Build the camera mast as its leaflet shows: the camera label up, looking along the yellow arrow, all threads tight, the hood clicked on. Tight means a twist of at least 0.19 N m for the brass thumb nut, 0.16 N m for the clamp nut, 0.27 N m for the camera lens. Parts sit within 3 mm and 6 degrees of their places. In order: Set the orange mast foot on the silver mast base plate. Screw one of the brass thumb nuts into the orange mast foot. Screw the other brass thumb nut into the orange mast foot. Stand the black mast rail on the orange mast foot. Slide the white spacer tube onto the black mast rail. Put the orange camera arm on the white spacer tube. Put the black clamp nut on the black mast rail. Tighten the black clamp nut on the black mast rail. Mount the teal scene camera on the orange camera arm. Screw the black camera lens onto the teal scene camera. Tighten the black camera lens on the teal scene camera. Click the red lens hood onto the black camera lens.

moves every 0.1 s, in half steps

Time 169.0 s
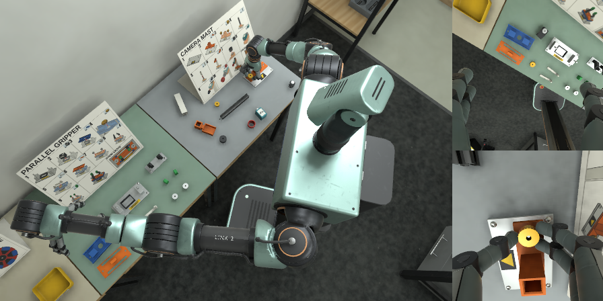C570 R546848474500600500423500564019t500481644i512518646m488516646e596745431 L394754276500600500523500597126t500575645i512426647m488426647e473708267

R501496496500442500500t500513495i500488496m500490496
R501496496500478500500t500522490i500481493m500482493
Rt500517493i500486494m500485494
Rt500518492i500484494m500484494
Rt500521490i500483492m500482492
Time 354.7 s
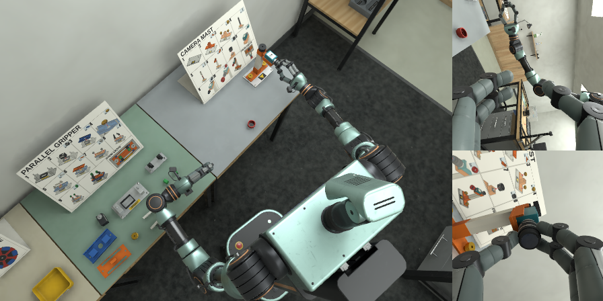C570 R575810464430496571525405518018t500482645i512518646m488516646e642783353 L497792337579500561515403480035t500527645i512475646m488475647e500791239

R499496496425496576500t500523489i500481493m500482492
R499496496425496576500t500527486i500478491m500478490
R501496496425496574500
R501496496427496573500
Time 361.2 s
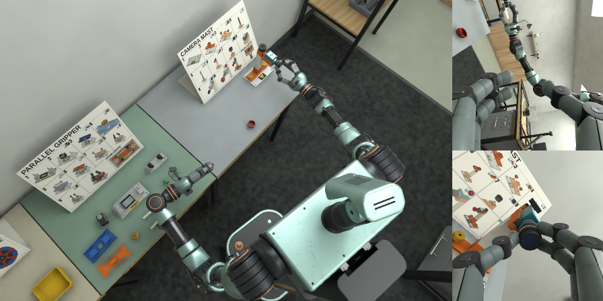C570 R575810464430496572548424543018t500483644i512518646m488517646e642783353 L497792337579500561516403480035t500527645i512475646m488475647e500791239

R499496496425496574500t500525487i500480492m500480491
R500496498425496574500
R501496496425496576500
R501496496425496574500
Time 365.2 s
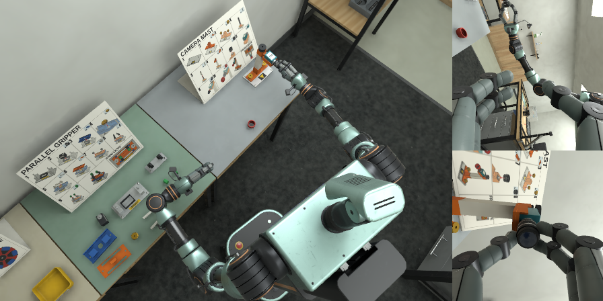C570 R575810464430495571500400493017t500481645i512518646m488512646e641783353 L497792337579500561515403480035t500527645i512475646m488475647e500791239

R501498496440496561500t500524489i500479492m500483493
R501498496461498539500t500525488i500478491m500482492
R501496496474498527500t500520492i500483494m500487495
R501496496477498524500t500519492m500488495
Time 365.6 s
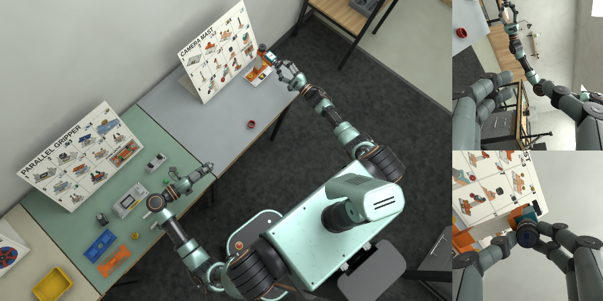C570 R575810464430495571529407523017t500481645i512518646m488512646e641783353 L497792337579500561515403480035t500527645i512475646m488475647e500791239

R501496496477500524500t500520492i500482493m500487495
R501496496477500524500t500519492m500488495
R501496496477498524500
R501496496477498524500
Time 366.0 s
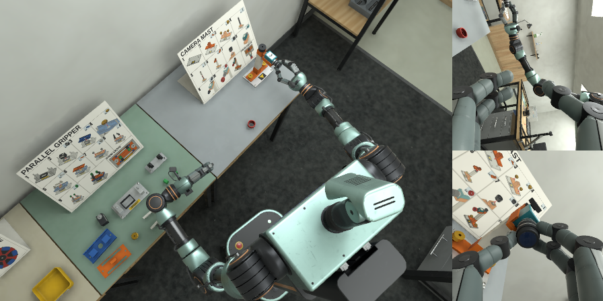C570 R575810464430496571544419539017t500481645i512518646m488512646e642783353 L497792337579500561515403480035t500527645i512475646m488475647e500791239

R501496496477498524500
R501496496477498524500
R501496496477500524500
R501496496477500524500
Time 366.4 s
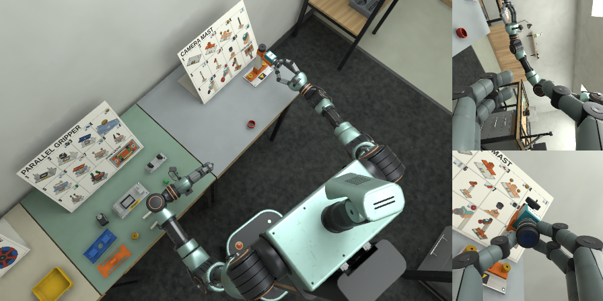C570 R574810464430497572557437553017t500481645i512518646m488512646e642783353 L497792337579500561515403480035t500527645i512475646m488475647e500791239

R501498496477498524500
R501496496477498524500
R501496496477498524500
R501496496477498524500
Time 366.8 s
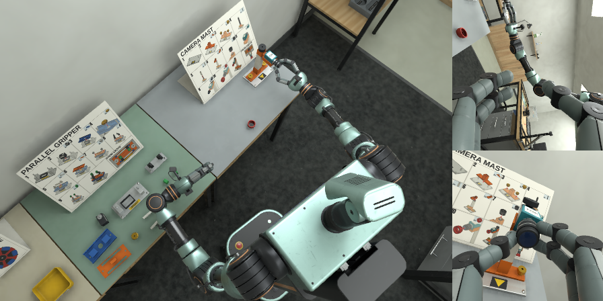C570 R574810464430497571566459563017t500481645i512518646m488512646e642783353 L497792337579500561516403480035t500527645i512475646m488475647e500791239

R501496496477498524500
R501496496477500524500t500521491i500480492m500486494
R501496496477500524500t500524489i500478491m500484493
R501496496476498526500t500527487i500476489m500482491
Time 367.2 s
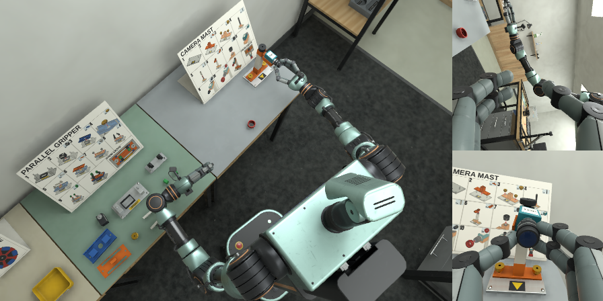C570 R574810464430498571571484569016t500482645i512518646m488511646e642783353 L497792337579500561516403480035t500527645i512475646m488475647e500791239

R501496496481498521500i500475489
R501496496487498514500
R501496494490500508500m500483492
R501496496502500500500
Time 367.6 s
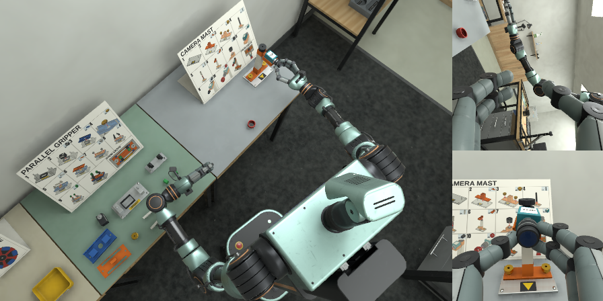C570 R574810464430498571571496570016t500482645i512518646m488511645e642783353 L497792337579500561516403480035t500527645i512475646m488475647e500791239

R501496496505500497500
hold
hold
hold
R501498496489498512500
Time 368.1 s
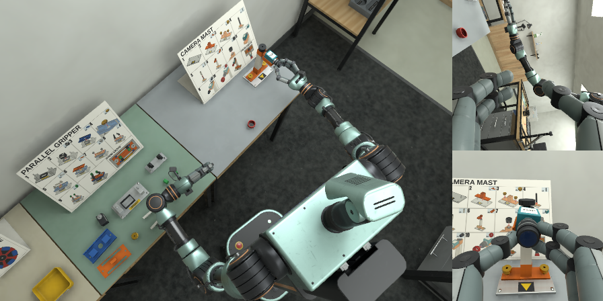C570 R574810464430498571571493570016t500482645i512518646m488511645e642783353 L497792337579500561516403480035t500527645i512475646m488475647e500791239

R501498496479498520500
R501496496485498515500
R501496494492500507500
Ri500474488
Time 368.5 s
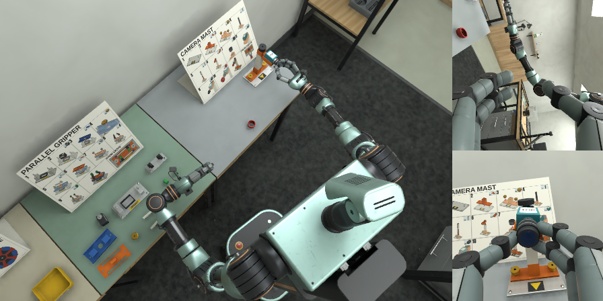C570 R574810464430498571571507570015t500482645i512518646m488511645e642783353 L497792337579500561516403480035t500527645i512475646m488475647e500791239

hold
hold
R501496496515500487500
R501498496526500475500t500520492i500480492m500488495
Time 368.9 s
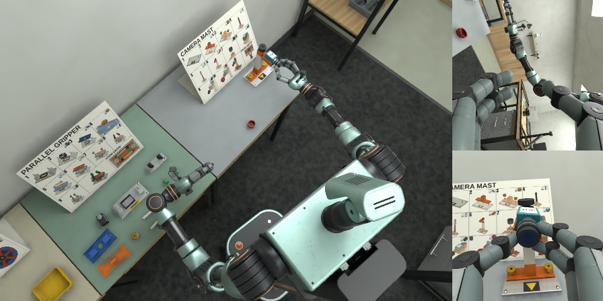C570 R574810464430498571571497570015t500482645i512518646m488510645e642783353 L497792337579500561516403480035t500527645i512475646m488475647e500791239

R501496496518500481500t500507498i500493498m500496499
R501496496t500499500i500501500m500501500
Rt500498500i500502500m500503500
Rt500497500i500503500m500504500
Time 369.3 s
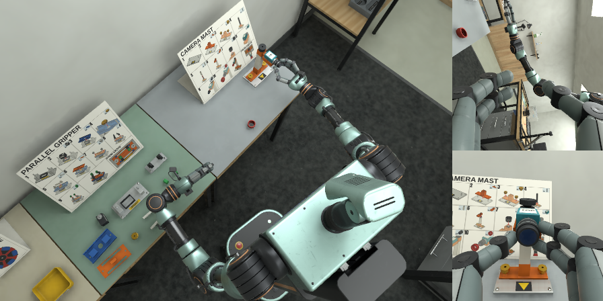C570 R574810464429498571571489570020t500479645i512521647m488512646e642783353 L497792337579500561516403480035t500527645i512475646m488475647e500791239

Rt500497500i500503500m500505500
Rt500494500i500505500m500512501
Ri500503500m500513501
Rt500497500
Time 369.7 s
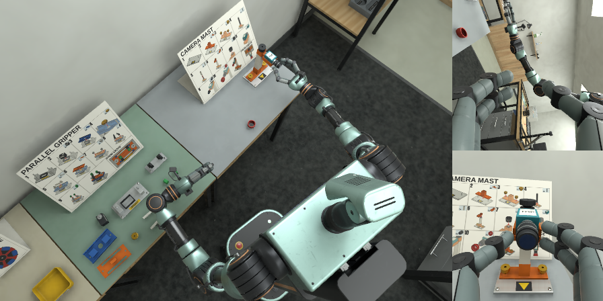C570 R574810464429498571571489570034t500474645i512525647m488524647e642783353 L497792337579500561516403480035t500527645i512475646m488475647e500791239

Rt500501500m500503500
Rt500501500
Rm500498500
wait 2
R511498486
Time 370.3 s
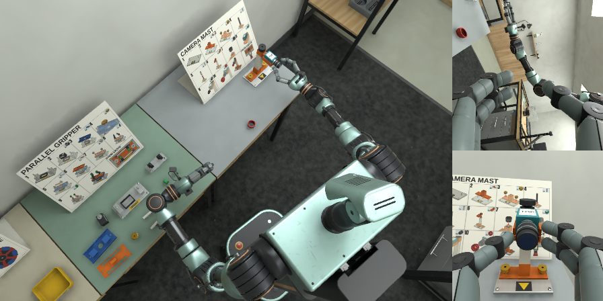C570 R574810464429498571571489570033t500474645i512525647m488525647e642783353 L497792337579500561515403480035t500527645i512475646m488475647e500791240

R524498472
R540500457
R546500448500502500500t500496500i500504500m500504500
R526508452489508502500t500494500i500506500m500506500
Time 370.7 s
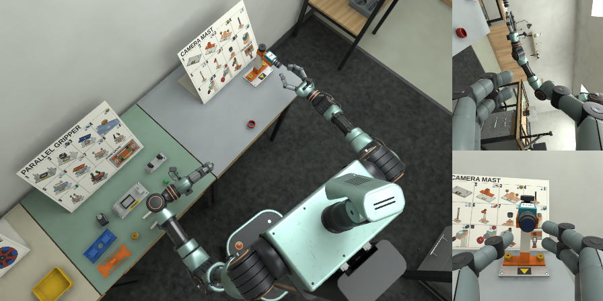C570 R583811455431499572572490569037t500473645i512527647m488526647e653782346 L497792337579500561516403479035t500527645i512475646m488475647e500791239

R495514464476516505500
R470518475471520504500
R456518485471520502500
R455516492469520502500
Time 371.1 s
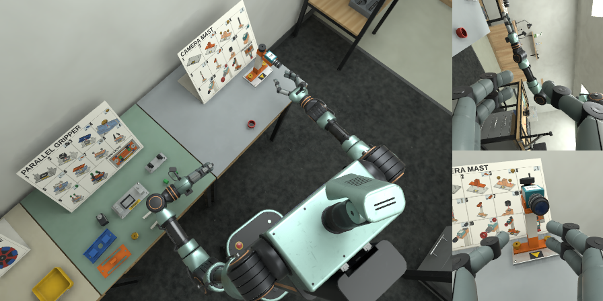C570 R576816450442515580581506558045t500469645i512531647m488530647e652785339 L497792337579500561515403480035t500527645i512475646m488475647e500791240

R448520487461524500500
R438526475451528500500
R430530465440530502500
R429532458434530502500
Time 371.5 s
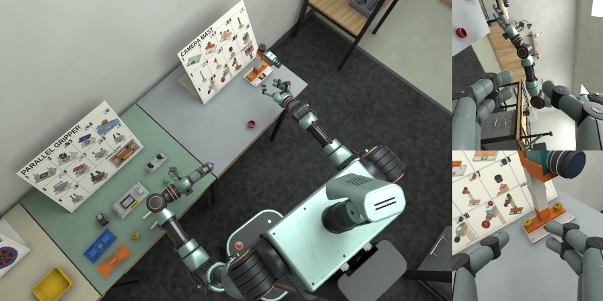C570 R562823445459547578591526532045t500468645i512531647m488530647e636791335 L497792337579500561516403479035t500527645i512475646m488475647e500791240

R432530453431528498500
R438530446430526493500
R446530437429522489500
R453526431428518483500
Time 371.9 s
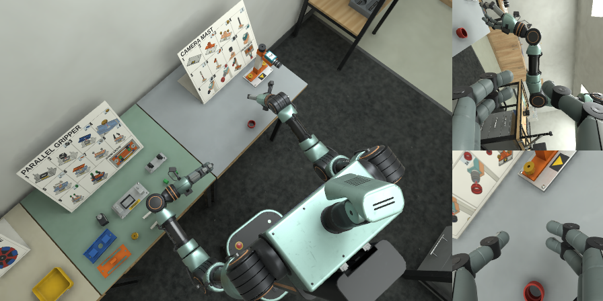C570 R549831431476583549596528500045t500468645i512531647m488530647e613792338 L497792337579500561515403479035t500527645i512475646m488475647e500791240

R466522421431514477500
R479522414434510474500
R492522423444506474500
R501522439457504479500
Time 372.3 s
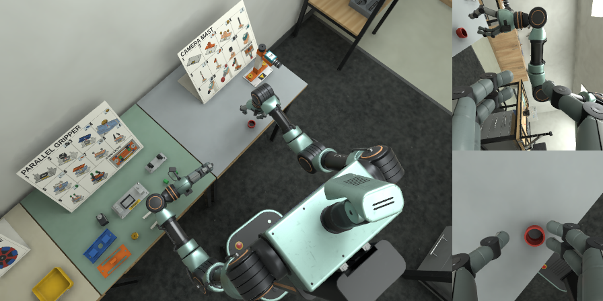C570 R545836413495600509599506485045t500468645i512531647m488530647e597785345 L496792337579500561515403479035t500527645i512475646m488475647e500791239

R506522460472502486500
R506520483
R503514495
hold
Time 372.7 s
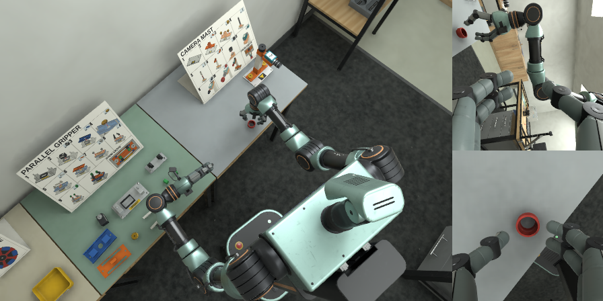C570 R545840409500600500599500484045t500468645i512531647m488530647e595784347 L497792337579500561515403479035t500527645i512475646m488475647e500791239

hold
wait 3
R504500501
hold
R502498500
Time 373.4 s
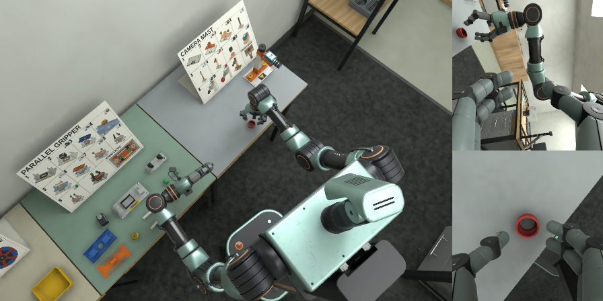C570 R546840410500600500599500484045t500468645i512531647m488530647e595784347 L497792337579500561515403479035t500527645i512475646m488475647e500791239

hold
hold
R500510498
R501524496500502500500
R501538494
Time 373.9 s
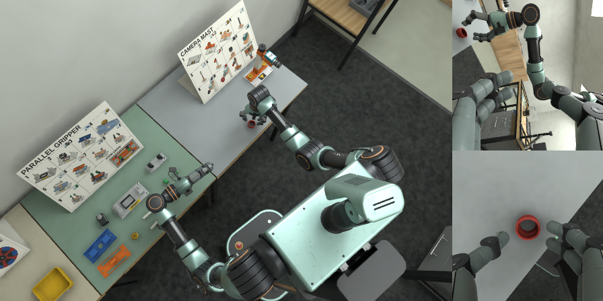C570 R545843410500600500599500484045t500468645i512531647m488530647e595784347 L497792337579500561515403479035t500527645i512475646m488475647e500791239

R499544496
R498532498
R500518498
hold
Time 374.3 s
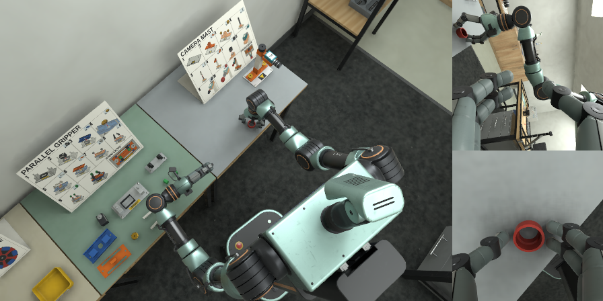C570 R545851409500600500599500484045t500468645i512531647m488530647e594784347 L497792337579500561515403479035t500527645i512475646m488475647e500791239

hold
Rt500504500i500495500m500496500
Rt500505500i500494500m500495500
Rt500505500m500495500
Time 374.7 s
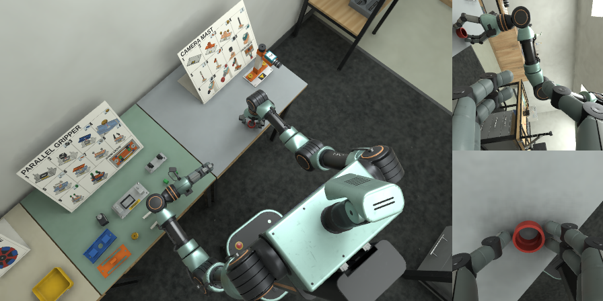C570 R545851409500600500599500484039t500471645i512528647m488528647e594784347 L497792337579500561515403479035t500527645i512475646m488475647e500791239

Rt500505500i500494500m500495500
Rt500505500i500494500m500495500
Rt500505500i500494500m500495500
Rt500505499i500495499m500496499
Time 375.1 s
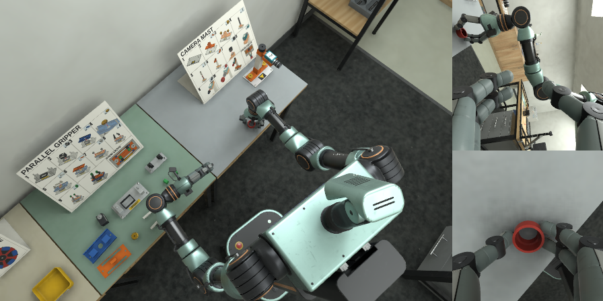C570 R545851409500600500599500484032t500475646i512523647m488524647e594784347 L497792337579500561515403479035t500527645i512475646m488475647e500791239

Rt500517494i500487495m500488496
Rt500527488i500479492m500480492
Rt500529486i500478491m500478491
Rt500530486i500477490m500477491
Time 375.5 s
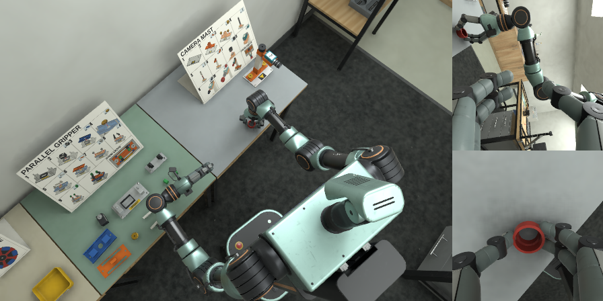C570 R545851409500600500599500484028t500477645i512522647m488522646e594784347 L497792337579500561515403479035t500527645i512475646m488475647e500791239

Rt500529487i500476491
Rt500528487
hold
hold
R502482498
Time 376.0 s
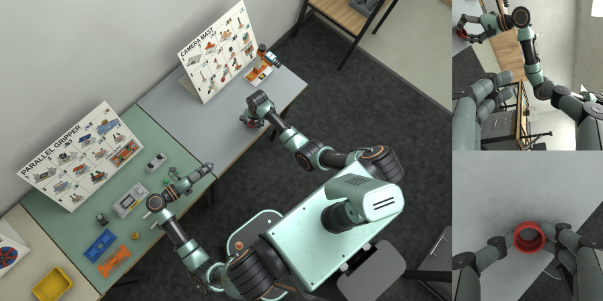C570 R545851409500600500599500484028t500477645i512522647m488522646e594784347 L497792337579500561515403479035t500527645i512475646m488475647e500791239

R502466500
R505452503505500505500
R511442508516500510500
R519452516533500517500
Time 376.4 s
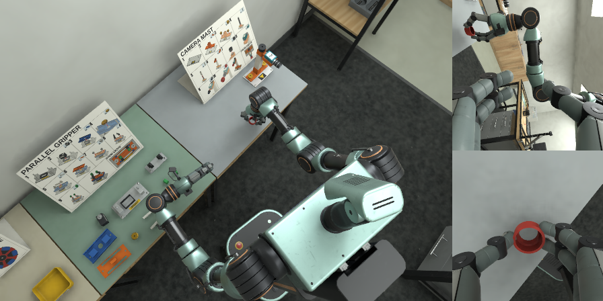C570 R546841410496600506599505484028t500477645i512522647m488522646e597786344 L496792337579500561515403479035t500527645i512475646m488475647e500791239

R529468527548498524500
R540472535558496527500
R545470540562494525500
R548470545565488522500
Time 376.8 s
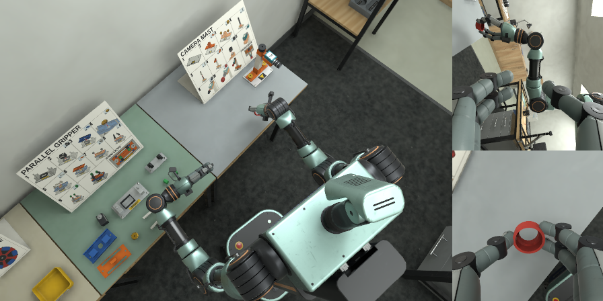C570 R553834419477587544596529493028t500477645i512522647m488522646e614794331 L497792337579500561515403479035t500527645i512475646m488475647e500791239

R553468550568484516500
R556466553569478511500
R556464553566474506500
R556464553563472501500
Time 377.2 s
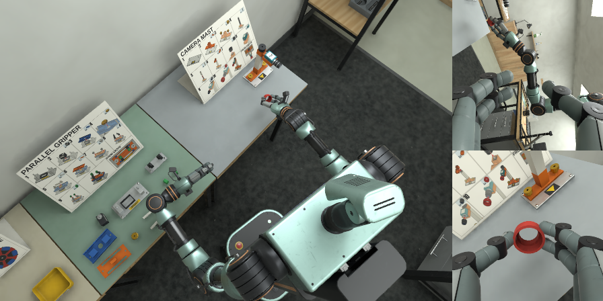C570 R564826431460553575591533525028t500477645i512522647m488522646e637793326 L497792337579500561515403479035t500527645i512475646m488475647e500791240

R554466552559470500500
R544474542547474500500
R531480529531482500500
R524482523524486501500
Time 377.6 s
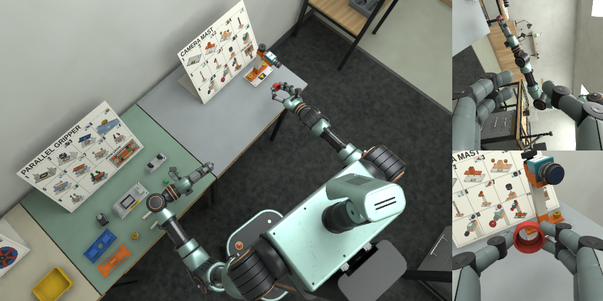C570 R573820441445526580584520551028t500477645i512522647m488522646e651788332 L497792337579500561516403480035t500527645i512475646m488475647e500791240

R525480526524486501500
R530478531528484502500
R540472543534478505500
R543470548536478505500
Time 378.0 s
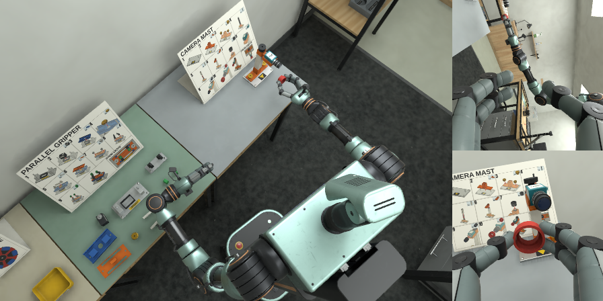C570 R580815449434507575575509565028t500477645i512522647m488522646e655784340 L497792337579500561515403479035t500527645i512475646m488475647e500791240

R526476540528484504500
R508484528516490501500
R496490518
R492492507502500500500
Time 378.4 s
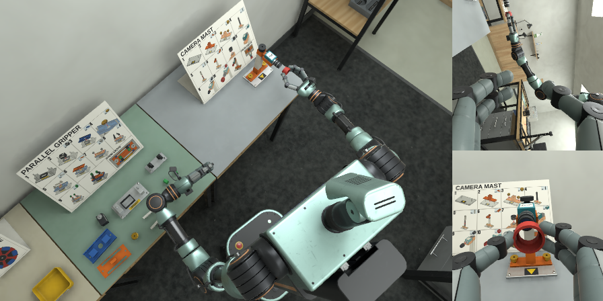C570 R583811456428496569569500572028t500477645i512522647m488522646e652782347 L497792337579500561516403480035t500527645i512475646m488475647e500791240

R494496501
hold
hold
hold
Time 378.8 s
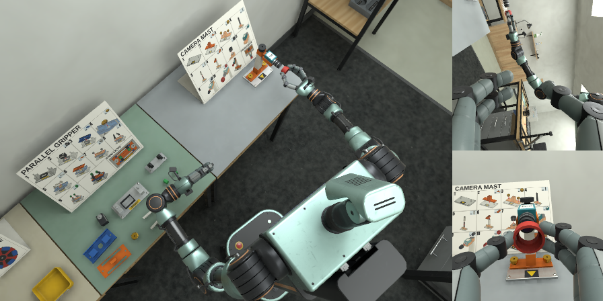C570 R582811457428496569570501572028t500477645i512522647m488522646e651782348 L497792337579500561516403480035t500527645i512475646m488475647e500791240

hold
R501496496
R499496494
hold
hold
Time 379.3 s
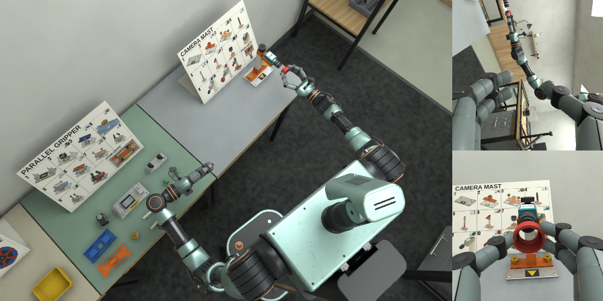C570 R582811456428496570570501572028t500477645i512522647m488522646e652782347 L497792337579500561516403480035t500527645i512475646m488475647e500791240

hold
R498496500
R496496501
R493496503500502500500
R493496505500504500500
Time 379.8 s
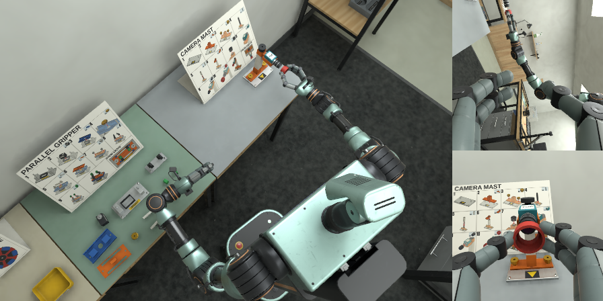C570 R581811457429496570570501571028t500477645i512522647m488522646e651782348 L497792337579500561516403480035t500527645i512475646m488475647e500791240

R491496504
R491496504
R492496507502502498500
R492496507
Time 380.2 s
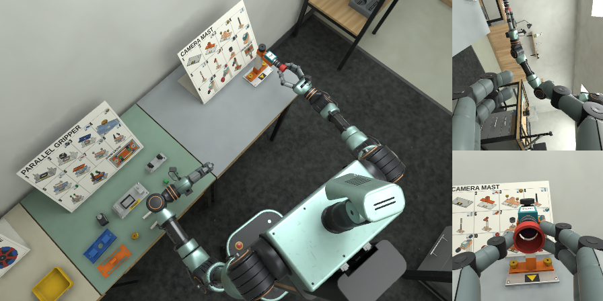C570 R579810459430496571571500570028t500477645i512522647m488522646e648783348 L497792337579500561516403480035t500527645i512475646m488475647e500791240

R493496505500500500500
R493496505
R493496505
R493498505
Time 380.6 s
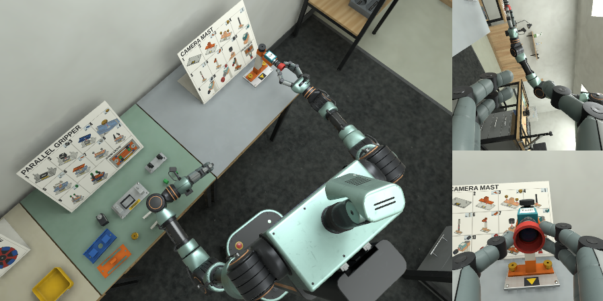C570 R577810460430496571571500570028t500477645i512522647m488522646e646783350 L497792337579500561516403479035t500527645i512475646m488475647e500791240

R492498507
R492496507
R491498506
R490500508
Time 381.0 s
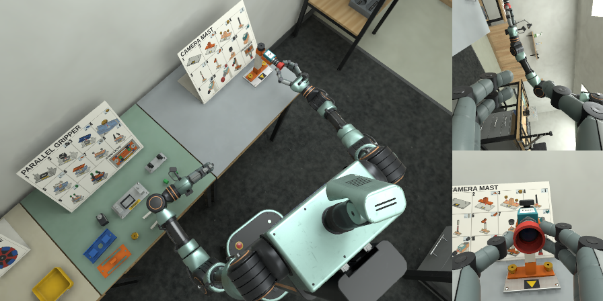C570 R576810461430496571571500570028t500478644i512522647m488522646e644783351 L497792337579500561516403479035t500527645i512475646m488475647e500791240

R488500510
R485500513
R485500515t500527488i500475490m500477492
R483500515t500528488i500476491
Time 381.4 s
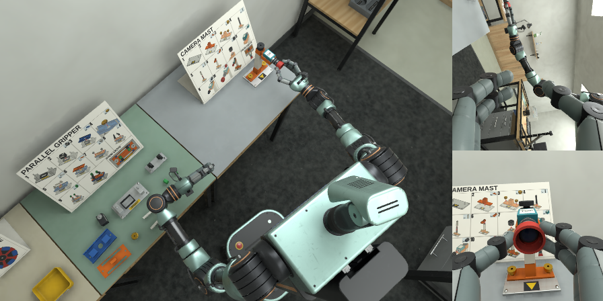C570 R576809462430495571571500570027t500478644i512522647m488522646e643783352 L497792336580500561516403479035t500527645i512475646m488475647e500791240

R497502504
R496502501
hold
hold
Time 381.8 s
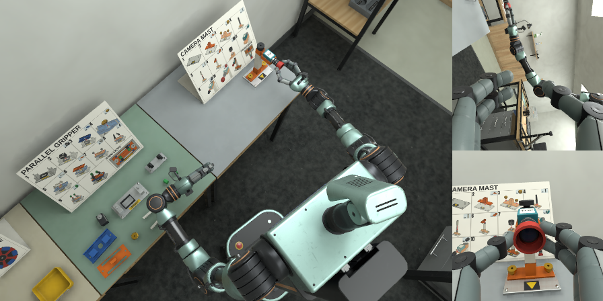C570 R576810462430496571571500570027t500478644i512522647m488522646e643783351 L497792337579500561516403479035t500527645i512475646m488475647e500791240

hold
hold
R493500503
R496500501
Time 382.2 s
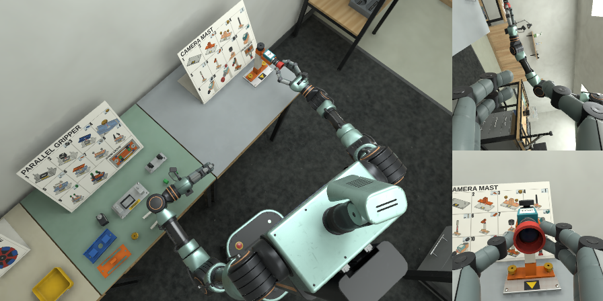C570 R576810462430496571571500570027t500478644i512522647m488523646e644783351 L497792337579500561516403479035t500527645i512475646m488475647e500791240

R498500498
R501500494
R503500495
R503498495t500522491i500482494m500482494
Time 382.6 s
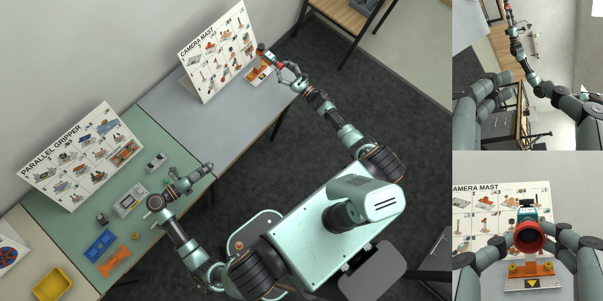C570 R576810461430496571571500570028t500478644i512522647m488523646e645783350 L497792337579500561516403480035t500527645i512475646m488475647e500791240

Rt500508498i500494499m500494499
Rt500499500i500501500m500501500
Rt500498500i500502500m500502500
Rt500497500i500503500m500503500
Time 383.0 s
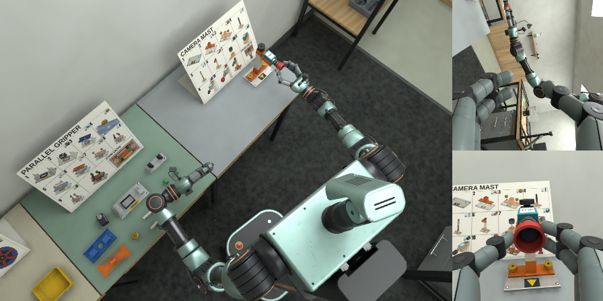C570 R577810461430496571571500570032t500475645i512524647m488525647e645783350 L497792337579500561516403480035t500527645i512475646m488475647e500791240

Rt500496500i500503500m500503500
Ri500503500m500503500
Rt500499500
hold
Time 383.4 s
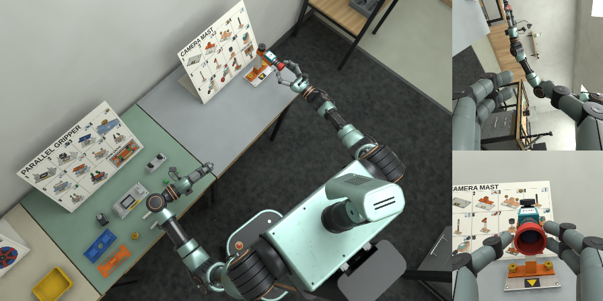C570 R576810461430496571571500570039t500472645i512528647m488528647e645783350 L497792337579500561515403480035t500527645i512475646m488475647e500791240

hold
hold
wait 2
R503498496
hold
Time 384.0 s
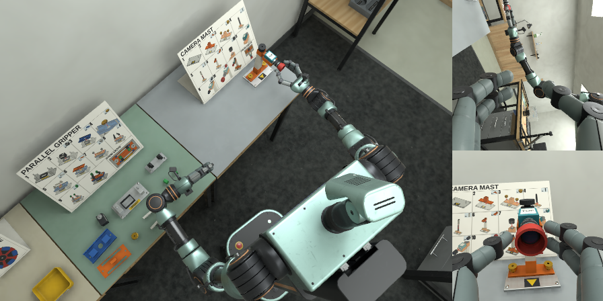C570 R577810461430496571571500570039t500472645i512528647m488529647e646783350 L497792337579500561516403480035t500527645i512475646m488475647e500791239

R502496498
Ri500501500
Rt500499500
Rt500498500
R503498495
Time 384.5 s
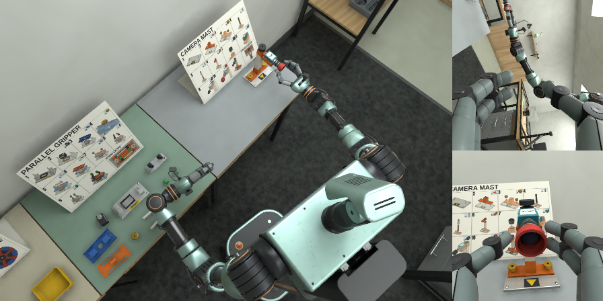C570 R577810461430496571571500570040t500471645i512529647m488529647e646783350 L497792337579500561516403480035t500527645i512475646m488475647e500791240

R512498484
R524500472
R542500456
R555500442
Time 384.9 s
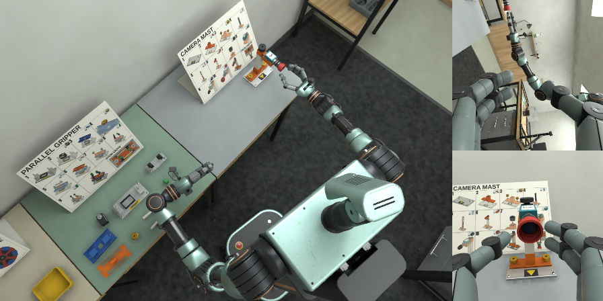C570 R584810454430496571571500570041t500471645i512529647m488529647e653782346 L497792337579500561515403479035t500527645i512475646m488475647e500791240

R559502435
R556502438
R545500450
R529500467
